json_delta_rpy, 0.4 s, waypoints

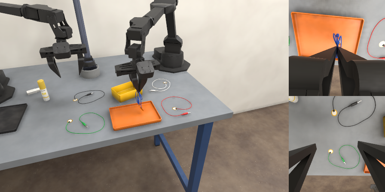R 289 -93 1004, -2 -2 -100, 2 100 -2, 66. L 430 133 957, 0 1 -100, 6 100 1, 1. Camera 1003 -56 1316, -79 29 -54, 35 93 -2

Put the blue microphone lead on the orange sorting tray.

{"right": {"position": {"x": 0.1, "y": 0.2, "z": -0.1}, "rotation": {"roll": -0.1, "pitch": 0.0, "yaw": 0.1}}, "left": {"position": {"x": 3.3, "y": -25.1, "z": -44.9}, "rotation": {"roll": -0.1, "pitch": -0.1, "yaw": -0.8}, "grip": 0.00}}
